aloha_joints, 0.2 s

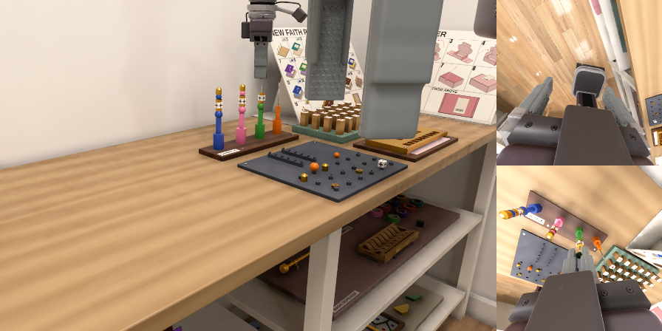R joints 51 60 8 68 0 43 -38, 385 -584 165, 0 0 -100, -22 -98 0, 11. L joints 1 16 46 76 0 42 -1, 470 198 254, 0 0 -100, 0 -100 0, 94. Torso joints 843. Base. Camera 576 457 303, -15 -93 -33, -99 15 3
[0.025, 0.283, 0.796, 1.326, 0.001, 0.737, -0.025, 1.00, 0.882, 1.054, 0.140, 1.193, -0.004, 0.753, -0.660, 0.12, 0.843, 0.000, 0.000, 0.000]

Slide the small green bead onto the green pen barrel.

[0.024, 0.284, 0.796, 1.325, 0.001, 0.738, -0.025, 1.00, 0.883, 1.058, 0.142, 1.193, -0.004, 0.746, -0.661, 0.10, 0.843, 0.000, 0.000, 0.000]
